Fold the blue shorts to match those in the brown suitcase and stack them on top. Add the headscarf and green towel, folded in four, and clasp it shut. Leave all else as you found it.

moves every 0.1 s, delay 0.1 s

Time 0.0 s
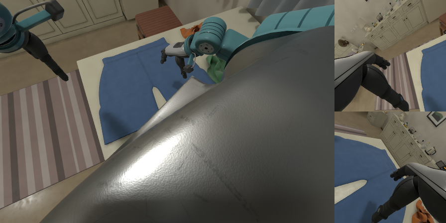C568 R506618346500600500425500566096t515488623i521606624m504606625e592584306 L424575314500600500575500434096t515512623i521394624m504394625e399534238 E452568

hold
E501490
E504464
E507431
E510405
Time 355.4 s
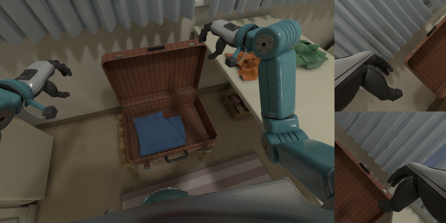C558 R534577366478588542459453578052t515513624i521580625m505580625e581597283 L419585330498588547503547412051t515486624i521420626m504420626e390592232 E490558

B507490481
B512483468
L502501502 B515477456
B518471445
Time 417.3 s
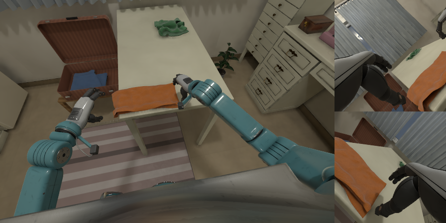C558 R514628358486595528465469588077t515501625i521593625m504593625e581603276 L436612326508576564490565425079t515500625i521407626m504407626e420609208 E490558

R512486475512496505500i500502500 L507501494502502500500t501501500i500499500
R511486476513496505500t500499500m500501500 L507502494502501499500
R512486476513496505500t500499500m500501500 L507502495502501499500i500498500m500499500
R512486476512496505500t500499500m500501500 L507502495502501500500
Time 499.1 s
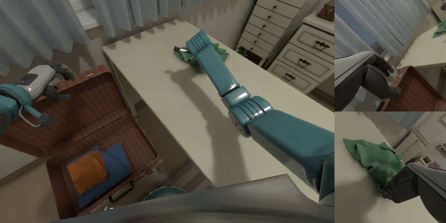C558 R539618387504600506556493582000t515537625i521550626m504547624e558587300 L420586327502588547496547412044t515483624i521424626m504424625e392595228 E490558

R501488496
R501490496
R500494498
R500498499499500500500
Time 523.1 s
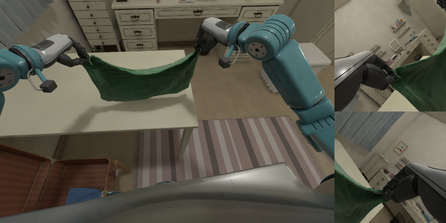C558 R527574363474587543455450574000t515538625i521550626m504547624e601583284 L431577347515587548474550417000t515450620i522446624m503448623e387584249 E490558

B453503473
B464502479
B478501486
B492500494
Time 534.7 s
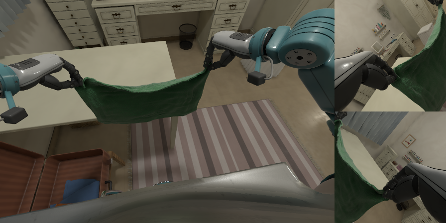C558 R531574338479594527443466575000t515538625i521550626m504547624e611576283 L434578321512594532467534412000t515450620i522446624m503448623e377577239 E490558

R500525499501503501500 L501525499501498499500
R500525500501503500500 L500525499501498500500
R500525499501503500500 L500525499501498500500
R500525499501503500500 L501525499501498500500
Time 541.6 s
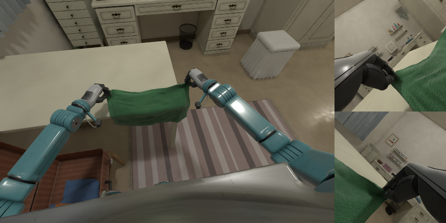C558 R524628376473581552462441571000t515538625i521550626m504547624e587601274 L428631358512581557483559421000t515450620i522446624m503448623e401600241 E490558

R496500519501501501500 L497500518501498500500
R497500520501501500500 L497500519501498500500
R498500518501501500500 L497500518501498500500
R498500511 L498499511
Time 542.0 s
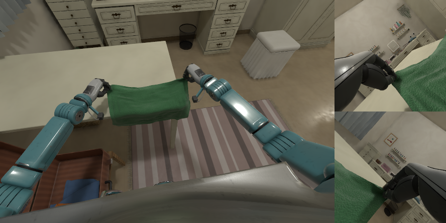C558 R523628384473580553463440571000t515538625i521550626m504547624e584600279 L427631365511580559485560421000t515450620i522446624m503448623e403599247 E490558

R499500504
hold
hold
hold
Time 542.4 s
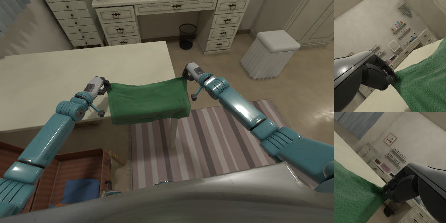C558 R523628386473580554464440571000t515538625i521550626m504547624e583599282 L426631367511580559486560421000t515450620i522446624m503448623e404599249 E490558

hold
L500501500
hold
hold
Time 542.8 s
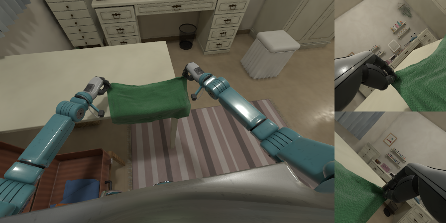C558 R523628386473580554464440571000t515538625i521550626m504547624e583599282 L426631366511580559486560421000t515450620i522446624m503448623e404599249 E490558

L500500500
hold
hold
hold
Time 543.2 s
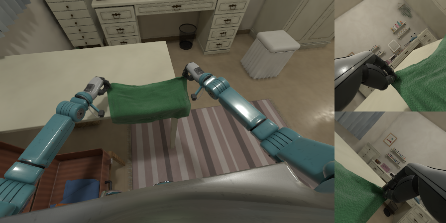C558 R523628386473580554464440571000t515538625i521550626m504547624e583599282 L426631366511580559486560421000t515450620i522446624m503448623e404599249 E490558

hold
hold
R499500506 L499500506501499500500
R498500512500501500500 L498499511
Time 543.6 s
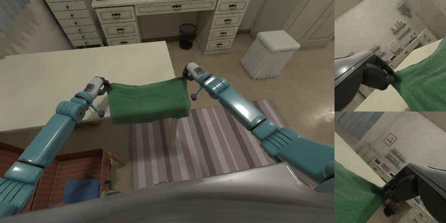C558 R522628387473580554464440571000t515538625i521550626m504547624e582599283 L426631367510580559486560421000t515450620i522446624m503448623e404599250 E490558

R498500515501501500500 L498499514501499500500
R497500514501501500500 L497499515501499500500
R498500514501501501500 L497499514501498500500
R498499514 L497499514
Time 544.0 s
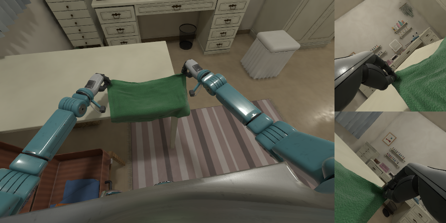C558 R521628392473579555465439571000t515538625i521550626m504547624e580598286 L425631373509579561487561422000t515450620i522446624m503448623e405597254 E490558

R498500514500501500500 L498499514501499499500
R497500514501501500500 L498500514501499499500
R497500514501501500500 L498500514501498500500t505475485
R498499514 L497499514
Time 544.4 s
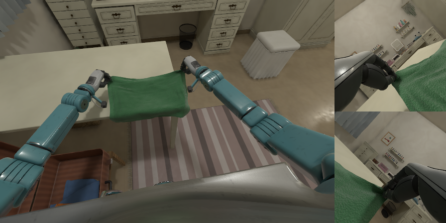C558 R521628398473578556466438571000t515538625i521550626m504547624e576595291 L424631379509578562489562423000t515450620i522446624m503448623e407595260 E490558

R498499514500501501500 L498499514501499500500
R498500514501501501500 L497500513
R499500509 L498500508500499500500
hold
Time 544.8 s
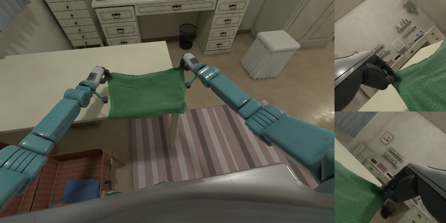C558 R520628404474578557467437570000t515538625i521550626m504547624e572592296 L423631384508578563490563423000t515450620i522446624m503448623e409592266 E490558

hold
R500500499
L500500501
hold
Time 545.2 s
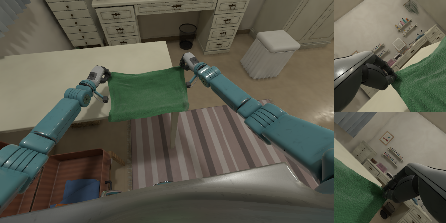C558 R520628404474578557467437570000t515538625i521550626m504547624e572591297 L423631385508578562491563423000t515449620i522446624m503448623e409592267 E490558

hold
hold
hold
hold
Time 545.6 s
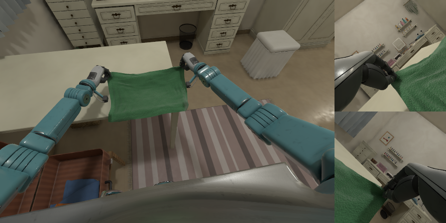C558 R520628404474578557467437570000t515538625i521550626m504547624e572591297 L423631385508578563491563423000t515449620i522446624m503448623e409591267 E490558

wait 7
R499499505499501500500 L500499504
R498498509 L499498509
R497497511 L498497512499499500500
R498498511499500499500 L498497512
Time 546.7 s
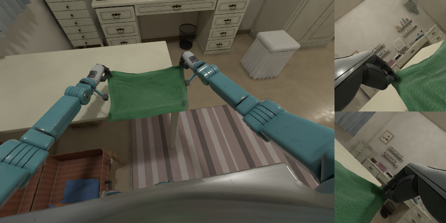C558 R519628407474578556468438571000t515538625i521550626m504547624e569589300 L423630388507578562491563423000t515449620i522446624m503448623e410589271 E490558

R498497512 L499497511499499500500
R498497512499501500500 L498497511499499500500
R497497511499501500500 L499498511499499500500
R497497510 L498497511499499500500
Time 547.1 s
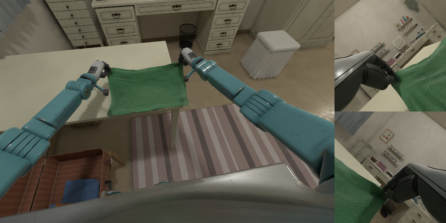C558 R518627411475579556468439572000t515538625i521550626m504547624e567584304 L422629392507579561492562422000t515449620i522446624m503448623e411585275 E490558

R498498511499500500500 L499497511499499500500
R499497511499501499500 L498496511499499500500
R500497507 L498498507
R500499502 L498499503
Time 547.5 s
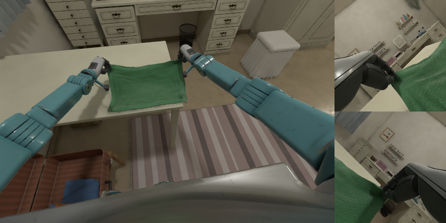C558 R517625416476580555468440573000t515538625i521550626m504547624e562578309 L421627397506579560493561421000t515449620i522446624m503448623e414579281 E490558

hold
hold
hold
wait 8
R500503494500499501500 L499503494500501501500
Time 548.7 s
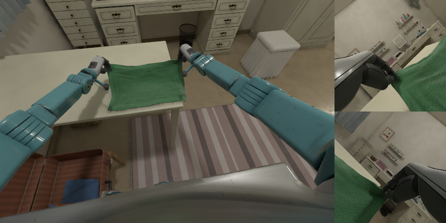C558 R517625416476580555468440573000t515538625i521550626m504547624e561577309 L421628397506580560493561421000t515449620i522446624m503448623e414578283 E490558

R500504488500498501500 L499507488499502501500
R501504486 L499507486499503500500
R501502486500498500500 L500506487500503500500
R502501486 L501505486
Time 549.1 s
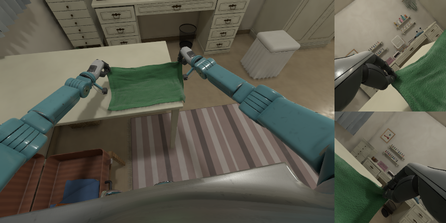C558 R517627411474580554467440573000t515538625i521550626m504547624e565582306 L421630393507580559490560421000t515449620i522446624m503448623e410581279 E490558

R501499485 L502502486500501500500
R502498484501499500500 L501499486500501500500
R502498484 L500499486500501500500
R502498485500499500500 L501499487500502500500
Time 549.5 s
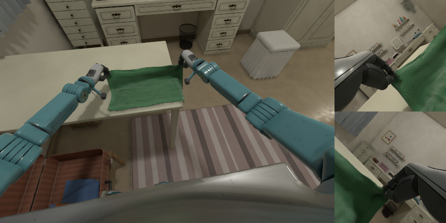C558 R518626404474580554465440572000t515538625i521550626m504547624e573589298 L421631386508580559489560421000t515449620i522446624m503448623e406587270 E490558

R502498485 L502498487
R502499485500499500500 L501499486500502500500
R502499484 L501499486
R502498485500499500500 L501499487500501500500
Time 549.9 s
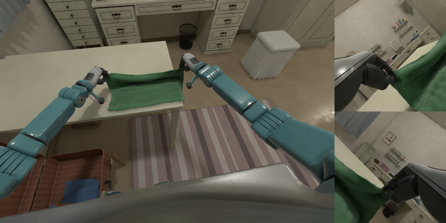C558 R519626398473580554464440571000t515538625i521550626m504547624e576593294 L422630381509580559486560421000t515449620i522446624m503448623e403589265 E490558

R501500484 L502499487500502499500
R502501485500499501500 L501500487
R502503485 L500502487501501500500
R502503485501499501500 L501503487501502500500
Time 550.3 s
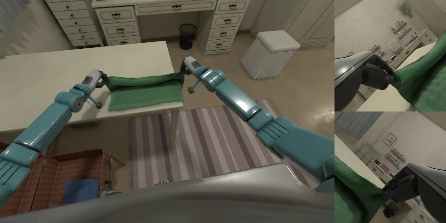C558 R520626391472580554464440571000t515538625i521550626m504547624e581597287 L423630374511580559485560422000t515449620i522446624m503448623e400592258 E490558

R502503485 L501503487
R502503485501499500500 L501503487
R502504485 L500503487501501500500
R502506485501499501500 L500505488501502500500
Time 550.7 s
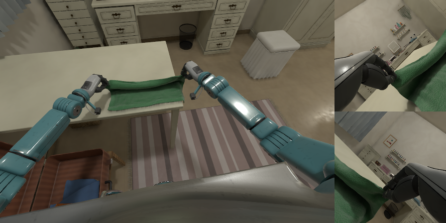C558 R521627384471579554463439570000t515538625i521550626m504547624e583600281 L423631369512579560484561423000t515449620i522446624m503448623e398594253 E490558

R502508487 L500507489501501499500
R502509488501499501500 L501508489502501499500
R502510488502499501500 L501508489
R502510487 L500508489502501500500
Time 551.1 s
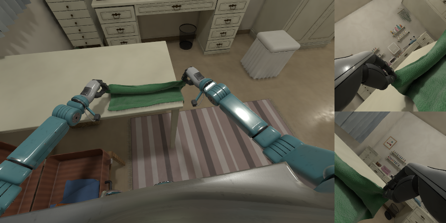C558 R522631379469577555463437568000t515538625i521550626m504546624e584602275 L423634364514578561483563424000t515449620i522446624m503448623e397595248 E490558

R501509488 L500507490
R501506493501500500500 L500505494
hold
R500500500
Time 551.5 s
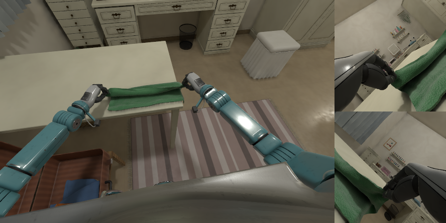C558 R522633375469576556463436567000t515538625i521550626m504546624e584604272 L423636361514577562482564425000t515449620i522446624m503448623e397596246 E490558

hold
hold
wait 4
R501502498501500501500 L499501498502500499500
R502505495503500502500 L498503496503500499500
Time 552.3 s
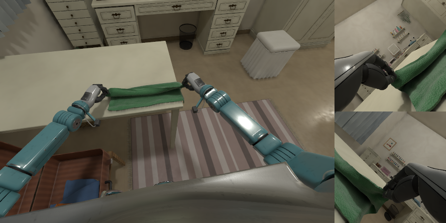C558 R522633375468576557463435567000t515538625i521550626m504546624e584604271 L423636361515576563483565426000t515449620i522446624m503448623e397596246 E490558

R503506494503500502500 L497504495504500499500
R503506494503500501500 L496503495504500499500
R502506494503500501500 L497504495504500499500
R501507494504500502500 L498505495504500499500
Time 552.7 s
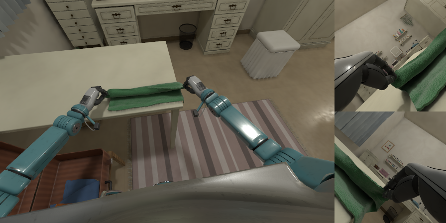C558 R523636372467573560465431564000t515538625i521550626m504546624e584605268 L422638359516572567484569430000t515449620i522446624m503448623e397597244 E490558

R501506495504500502500 L499506495504500499500
R502506495503500502500 L499506495503500499500
R501506495503500502500 L499506495503500499500
R501506495503500502500 L499506495503500499500
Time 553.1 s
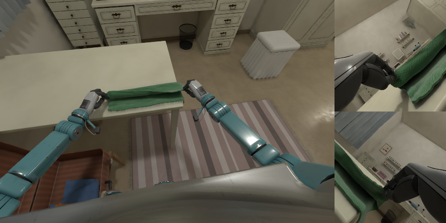C558 R524638371465569563467428560000t515538625i521551626m504546624e583607265 L421640357517569571485573433000t515449620i522446624m503448623e398597243 E490558

R501504497 L499504496
L499501499501500500500
R500500500
hold
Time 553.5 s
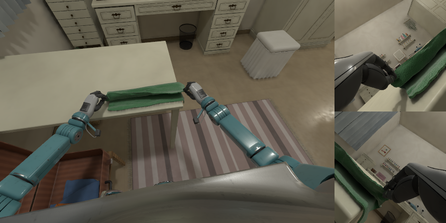C558 R524639370464567565468426559000t515538625i521551626m504546624e582607264 L421641356517567572485574435000t515449620i522446624m503448623e398598242 E490558

L500500500
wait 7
R500503499 L500502499
R500506498501500500500 L500503498
R500507498 L500504498
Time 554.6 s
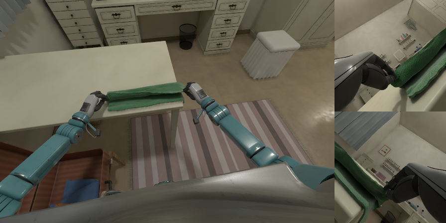C558 R524640369464567565468426559000t515538625i521551626m504546624e581607264 L421642356517567573485575435000t515449620i522446624m503448623e398598242 E490558

R501507498 L499504498501500500500
R501507498 L499505498
R501507498501500501500 L499505498
R500507498 L499504498
